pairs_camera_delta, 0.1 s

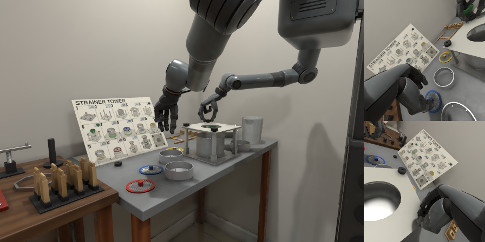R 137 -10 1078, 2 99 14, -98 -1 21, 21, tips 18 29 123, 25 67 124, 6 67 124, -13 41 58. L -51 28 780, 0 99 13, 53 11 -84, 38, tips 17 -19 124, 26 -74 124, 6 -74 124, -13 -40 66. Base. Camera 312, 0 -99 -15

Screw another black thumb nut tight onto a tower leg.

R: position x=+1 y=+2 z=+2 rotation rx=+1.3 ry=+24.2 rz=+3.2 grip=-15 thumb thumb_x=-1 thumb_y=+14 thumb_z=-4 index index_x=-1 index_y=-8 index_z=-2 middle middle_x=+0 middle_y=-8 middle_z=-3 ring ring_x=+0 ring_y=+1 ring_z=-1 | L: position x=+0 y=+0 z=+0 thumb thumb_x=+0 thumb_y=+0 thumb_z=+0 index index_x=+0 index_y=+0 index_z=+0 middle middle_x=+0 middle_y=+0 middle_z=+0 ring ring_x=+0 ring_y=+0 ring_z=+0 | base forward=+0 left=+0 turn_left=+0.0
